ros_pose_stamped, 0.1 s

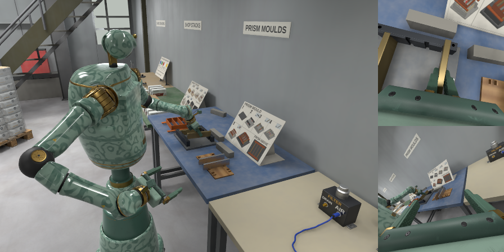R 313 -350 240, 60 80 -7, 72 -58 -39, 110. L 430 425 77, 46 20 -86, 42 -91 1, 14. Base. Camera 432 -1158 807, -4 92 -39, 100 5 0
right_pose: {position: {x: 0.3134, y: -0.3497, z: 0.2396}, orientation: {x: -0.705, y: -0.189, z: -0.539, w: 0.420}}
right_gripper: {position: 0.1100}
left_pose: {position: {x: 0.4303, y: 0.4254, z: 0.0767}, orientation: {x: -0.943, y: -0.206, z: -0.257, w: 0.052}}
left_gripper: {position: 0.0139}
base: {forward: 0.0000, left: 0.0000, turn_left: 0.000}

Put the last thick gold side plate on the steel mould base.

right_pose: {position: {x: 0.3133, y: -0.3499, z: 0.2395}, orientation: {x: -0.705, y: -0.189, z: -0.539, w: 0.420}}
left_pose: {position: {x: 0.4294, y: 0.4257, z: 0.0772}, orientation: {x: -0.939, y: -0.206, z: -0.269, w: 0.053}}
left_gripper: {position: 0.0000}
